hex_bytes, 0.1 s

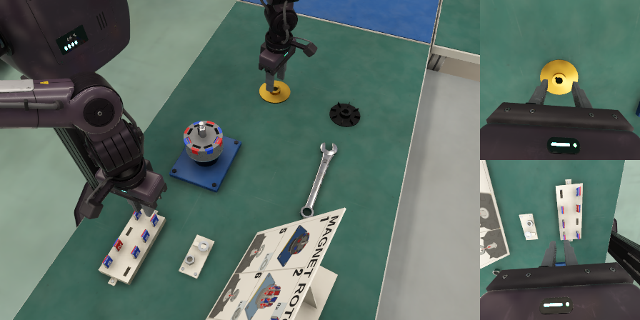R -198 674 356, 0 100 1, -93 0 38, 15. L 90 766 800, 0 100 0, -57 0 -82, 48. Base. Camera 812, -1 82 57, 100 1 0

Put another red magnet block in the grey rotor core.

8CD82B904800800800DC1800800800800800800900800800800
